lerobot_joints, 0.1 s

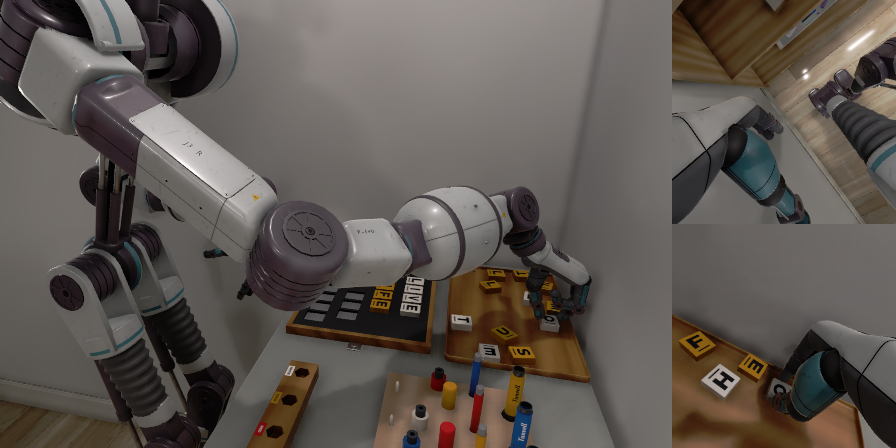R joints 69 13 -68 70 26 -64 61, 847 71 858, 0 10 -99, 100 -4 0, 9, tips 21 38 153, 23 79 155, 9 55 93. L joints -31 6 0 140 0 -110 0, 61 233 768, -77 10 -63, -63 -2 78, 119, tips 21 14 152, 30 -130 154, 6 -130 154. Torso joints 542. Base. Camera 603 -848 1374, -20 91 -36, 98 22 1
{"right_j1.pos": 68.8, "right_j2.pos": 13.4, "right_j3.pos": -67.9, "right_j4.pos": 70.3, "right_j5.pos": 26.3, "right_j6.pos": -64.2, "right_j7.pos": 61.4, "right_grip.pos": 7, "right_thumb_x.pos": 21.4, "right_thumb_y.pos": 37.7, "right_thumb_z.pos": 153.3, "right_index_x.pos": 23.3, "right_index_y.pos": 78.7, "right_index_z.pos": 154.7, "right_middle_x.pos": 8.8, "right_middle_y.pos": 54.5, "right_middle_z.pos": 93.1, "left_j1.pos": -31.4, "left_j2.pos": 6.3, "left_j3.pos": 0.0, "left_j4.pos": 140.3, "left_j5.pos": 0.2, "left_j6.pos": -110.0, "left_j7.pos": 0.5, "left_grip.pos": 100, "left_thumb_x.pos": 21.4, "left_thumb_y.pos": 13.5, "left_thumb_z.pos": 151.9, "left_index_x.pos": 29.9, "left_index_y.pos": -129.6, "left_index_z.pos": 153.6, "left_middle_x.pos": 5.8, "left_middle_y.pos": -130.1, "left_middle_z.pos": 154.5, "t1.pos": 541.7, "forward.pos": 0.0, "left.pos": 0.0, "turn_left.pos": 0.0}

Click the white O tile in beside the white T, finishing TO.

{"right_j1.pos": 68.7, "right_j2.pos": 13.3, "right_j3.pos": -68.0, "right_j4.pos": 70.0, "right_j5.pos": 26.1, "right_j6.pos": -63.9, "right_j7.pos": 61.4, "right_grip.pos": 7, "right_thumb_x.pos": 21.4, "right_thumb_y.pos": 38.7, "right_thumb_z.pos": 153.3, "right_index_x.pos": 23.2, "right_index_y.pos": 79.0, "right_index_z.pos": 154.4, "right_middle_x.pos": 8.8, "right_middle_y.pos": 54.6, "right_middle_z.pos": 93.2, "left_j1.pos": -31.4, "left_j2.pos": 6.3, "left_j3.pos": 0.1, "left_j4.pos": 140.3, "left_j5.pos": 0.3, "left_j6.pos": -110.0, "left_j7.pos": 0.5, "left_grip.pos": 100, "left_thumb_x.pos": 21.3, "left_thumb_y.pos": 13.5, "left_thumb_z.pos": 151.9, "left_index_x.pos": 30.0, "left_index_y.pos": -129.5, "left_index_z.pos": 153.6, "left_middle_x.pos": 5.8, "left_middle_y.pos": -130.1, "left_middle_z.pos": 154.5, "t1.pos": 541.7, "forward.pos": 0.0, "left.pos": -0.1, "turn_left.pos": 0.0}
